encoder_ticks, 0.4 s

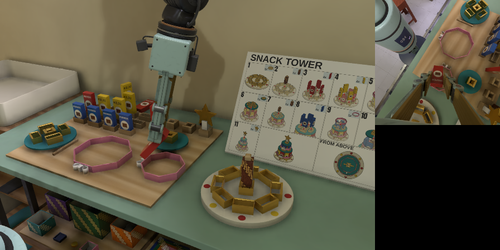R joints 18 21 126 10 46 43, 512 -111 137, -17 18 -97, 92 38 -9, 39. Torso joints 19. Camera -140 -580 551, 77 45 -45, 49 -87 -4
2251,2288,3486,2162,2567,2532,39,19

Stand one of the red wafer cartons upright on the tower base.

2224,2238,3552,1896,2418,2810,35,19
